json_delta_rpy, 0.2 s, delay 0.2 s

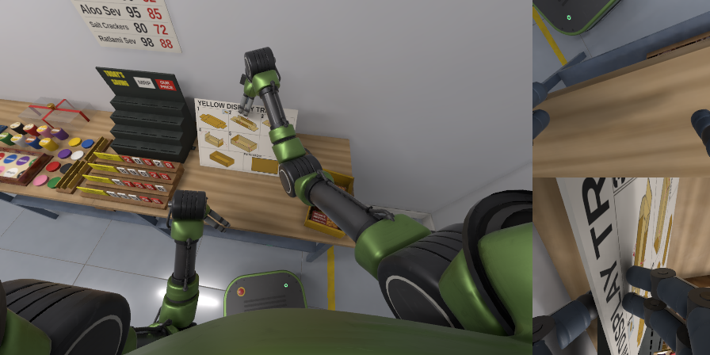R 748 1 247, 2 35 -94, -96 28 8, 4, tips 0 -12 146, 12 12 147, -12 7 147. L 373 153 90, 1 -24 -97, 70 69 -16, 111, tips 0 64 146, 12 -64 147, -12 -64 147. Base. Camera 102 -8 769, 52 -6 -85, -12 -99 0

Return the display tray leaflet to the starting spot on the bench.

{"right": {"position": {"x": -13.7, "y": 4.3, "z": 8.1}, "rotation": {"roll": -0.8, "pitch": -2.5, "yaw": 0.0}, "grip": 0.00, "thumb": {"thumb_x": 0.0, "thumb_y": 11.4, "thumb_z": -7.2}, "index": {"index_x": 0.0, "index_y": -10.9, "index_z": -4.6}, "middle": {"middle_x": 0.0, "middle_y": -12.0, "middle_z": -5.8}}}
